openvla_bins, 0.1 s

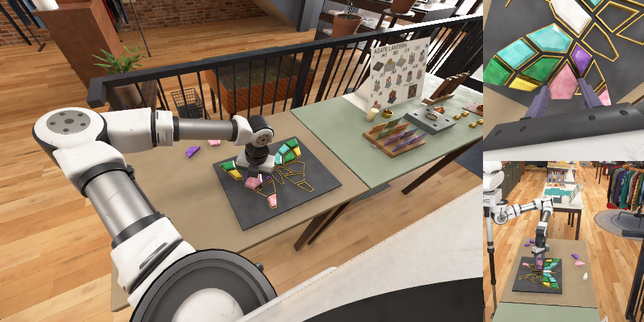R 45 68 643, 0 65 76, 96 20 -18, 55. Base. Camera 574, 0 -65 -76

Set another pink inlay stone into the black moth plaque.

128 129 129 128 128 128 101 128 128 128
